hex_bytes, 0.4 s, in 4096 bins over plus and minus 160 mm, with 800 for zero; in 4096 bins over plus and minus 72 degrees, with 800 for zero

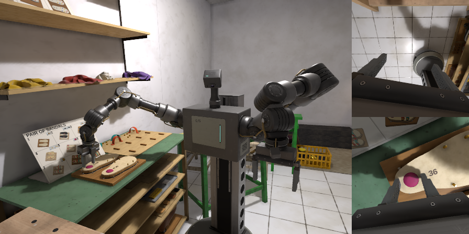R -523 505 1159, -17 98 11, 55 0 84, 50. L 302 377 650, 0 100 0, -78 0 63, 110. Base. Camera 568, -1 22 98, 100 5 0

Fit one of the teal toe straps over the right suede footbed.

81E7FA76080080080094F800800800800800800000800800800
